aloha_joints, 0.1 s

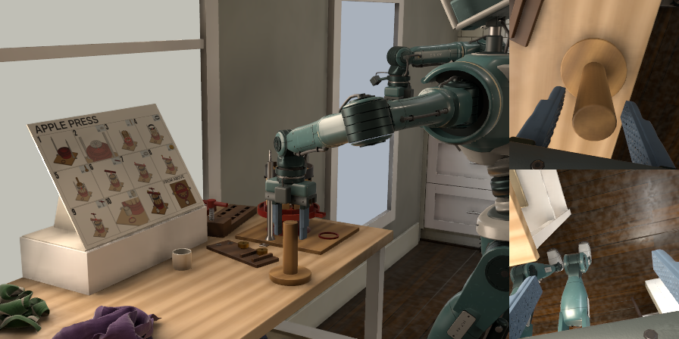R joints 130 68 -122 121 -75 87 -131, 371 -295 276, 1 1 -100, 0 -100 -1, 110. L joints 90 79 -108 113 -97 74 -57, 373 377 116, -1 0 -100, -100 4 1, 56. Torso joints 421. Base. Camera -363 1744 601, 51 -83 -21, -85 -52 0
[1.573, 1.371, -1.883, 1.980, -1.695, 1.294, -0.987, 0.51, 2.266, 1.187, -2.133, 2.120, -1.315, 1.515, -2.286, 1.00, 0.421, 0.000, 0.000, 0.000]

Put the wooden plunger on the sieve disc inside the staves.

[1.565, 1.369, -1.886, 1.977, -1.701, 1.283, -0.986, 0.51, 2.266, 1.187, -2.133, 2.120, -1.315, 1.515, -2.286, 1.00, 0.421, 0.000, 0.000, 0.000]
